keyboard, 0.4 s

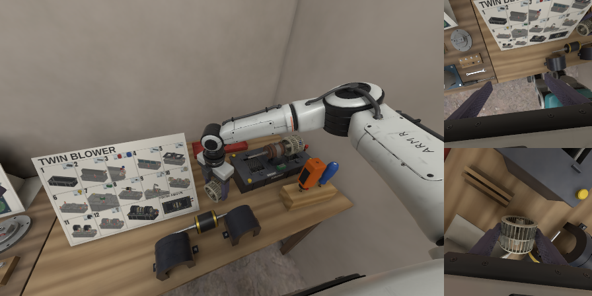R -23 510 324, 0 100 0, 72 0 -69, 79. L -375 173 87, 0 100 0, 97 0 25, 128. Base. Camera 561, 0 67 74, 100 0 0

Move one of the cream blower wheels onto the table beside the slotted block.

R> f13 z15
